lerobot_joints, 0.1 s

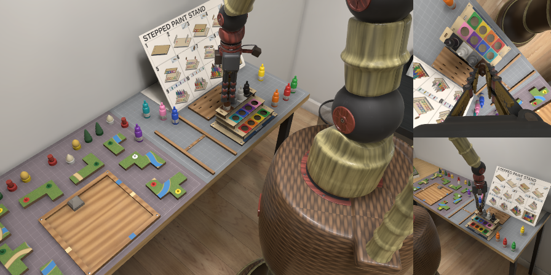R joints 50 14 41 96 2 28 -65, 353 -377 933, 0 1 -100, -25 97 1, 17. Torso joints 317. Base. Camera 229 581 1722, 14 -68 -72, -98 -20 0
{"j1.pos": 49.9, "j2.pos": 14.2, "j3.pos": 41.4, "j4.pos": 96.3, "j5.pos": 1.6, "j6.pos": 28.4, "j7.pos": -65.5, "grip.pos": 13, "t1.pos": 316.6, "forward.pos": 0.0, "left.pos": 0.0, "turn_left.pos": 0.0}

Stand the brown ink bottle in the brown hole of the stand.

{"j1.pos": 49.8, "j2.pos": 15.2, "j3.pos": 41.9, "j4.pos": 95.8, "j5.pos": 1.6, "j6.pos": 27.3, "j7.pos": -65.4, "grip.pos": 10, "t1.pos": 316.6, "forward.pos": 0.1, "left.pos": 0.1, "turn_left.pos": 0.0}
